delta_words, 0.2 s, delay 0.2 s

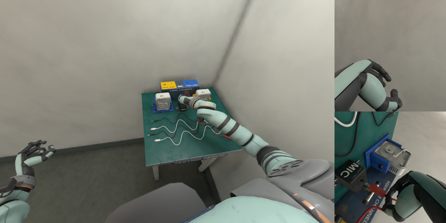R 120 478 516, 16 38 91, -98 1 17, 0, tips 14 33 90, 16 44 92, 5 38 53. L -402 416 186, 39 19 90, 91 4 -41, 12, tips 14 -22 91, 15 -56 92, 5 -36 62. Base. Head -21 45. Camera 1386, 3 77 64, 100 -4 0

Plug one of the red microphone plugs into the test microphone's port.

R left 1 down 16 open 1t502511494i502489493m500500500 L right 0t500500500i500500500m500500500 B500500500
